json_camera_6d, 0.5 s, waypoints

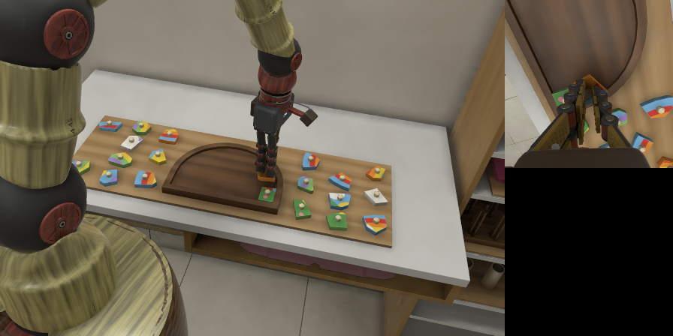R 36 -7 1082, -6 75 66, 48 -56 68, 9. Base. Camera 792, 5 -74 -67
{"arm": {"position": [0.036, -0.007, 1.082], "rotation": [-0.877, -0.354, 0.326, 0.477, -0.561, 0.677], "gripper": 0.009}, "base": [0.000, 0.000, 0.000]}

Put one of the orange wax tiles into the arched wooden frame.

{"arm": {"position": [0.038, -0.007, 1.082], "rotation": [-0.874, -0.357, 0.328, 0.482, -0.558, 0.676], "gripper": 0.000}, "base": [0.000, 0.000, 0.000]}
